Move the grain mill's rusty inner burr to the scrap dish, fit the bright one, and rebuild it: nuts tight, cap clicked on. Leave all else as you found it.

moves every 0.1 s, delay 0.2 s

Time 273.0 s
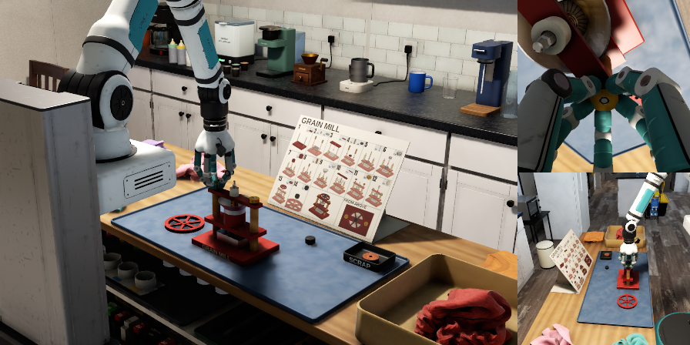C519 R472655671500600500439500579021t500482647i517493646m511515647r488514646l483495646e448508618

R500498499500554500500
R500499499500554500500
R500499499501553500500
R500498499501553500500
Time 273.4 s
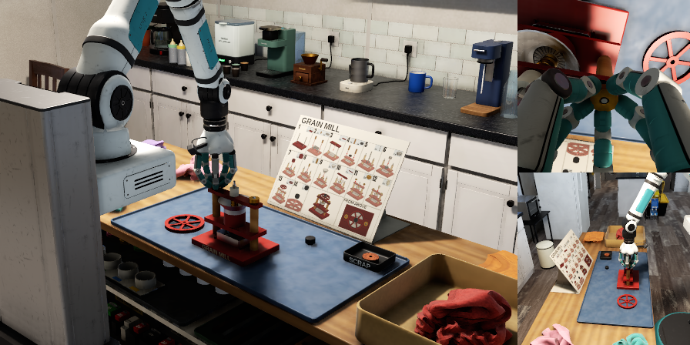C519 R472655671500600500514500599021t500482647i517494646m511515647r488514646l483495646e448508618

R500499499500554500500
R500499499500554500500
R500498499500553500500
R500498499500553500500
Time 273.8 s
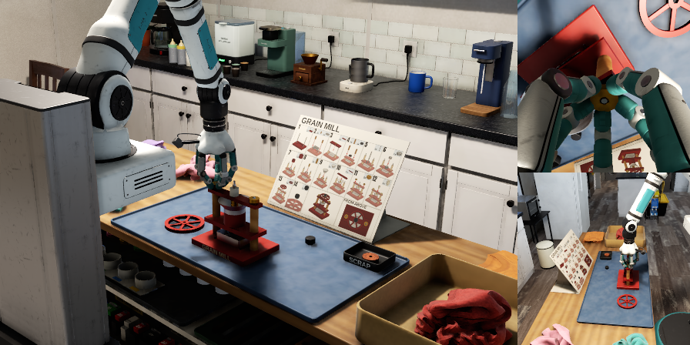C519 R472655671500600500574500567021t500482647i517494646m511515647r488514646l483495646e448508618

R500499499500554500500i479511486r517481484l524503485
R500499499501554500500
R500498499501554500500
R500498499500554500500
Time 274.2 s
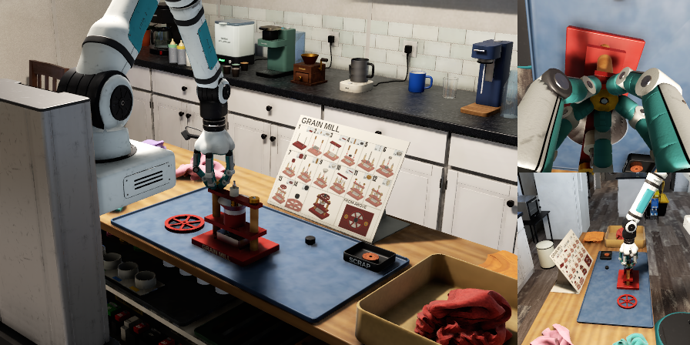C519 R472655671500600499600500495021t500482647i517494646m510515647r488514646l483495646e448508618

R500499499500553500500
R500499499500553500500
R501498498501554500500
R501499498500544500500t500511495i488507493m491487492r510489493l514502493
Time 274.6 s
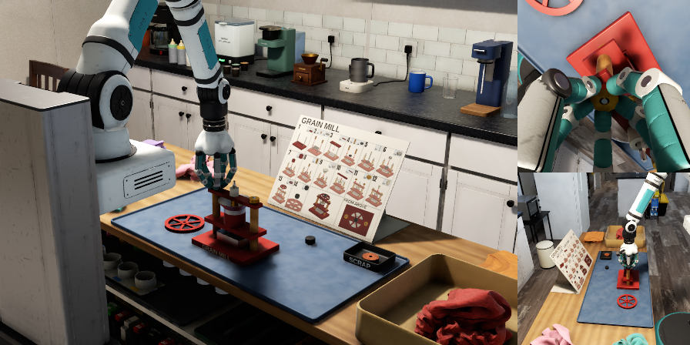C519 R472655671500600499559499419021t500482647i518494646m511515647r488515646l483495646e448508618

R500499498500523500500t500501499i499501499m499499499r501499499l502500499
Rt500499500i501500500m500501500r500501500l499500500
R500499498
Rt500500499m500500499r500500499l500500499
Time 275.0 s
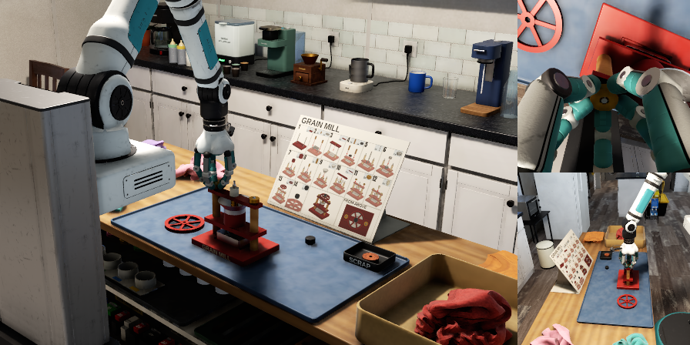C519 R472655671500600500522500403023t500481647i519493646m512516647r488516647l482495646e448508618

Rt500500499i500500499m500501499r499500499l500499499
Rt500496499i504499499m502504499r497503499l496498499
Rt500494500i506499500m503505500r497505500l495498500
Rm503503501r499504501
Rt500498500i502500501m501501500r500502501l498499501
